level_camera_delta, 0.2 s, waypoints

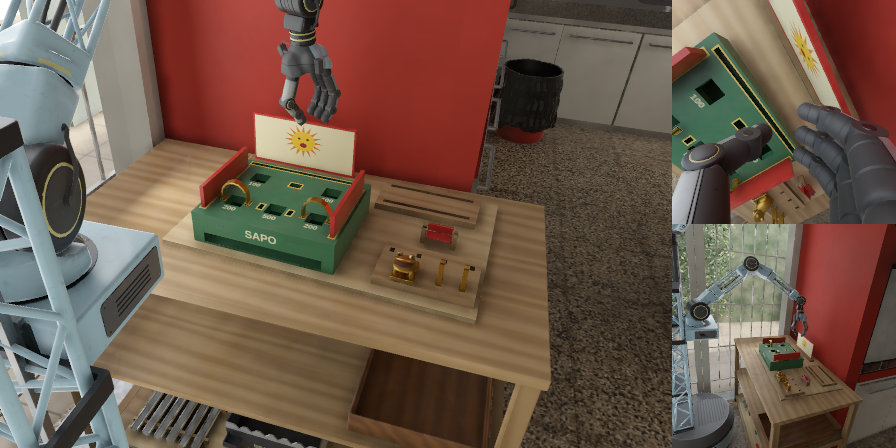R -42 535 1282, 10 99 6, 80 -11 59, 27, tips 0 -26 176, 30 24 178, 0 24 178, -30 24 178. Camera 777, 2 56 83, 100 -4 0

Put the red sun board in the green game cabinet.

R481504533501480500501t500500500i500500500m500501499r500500500
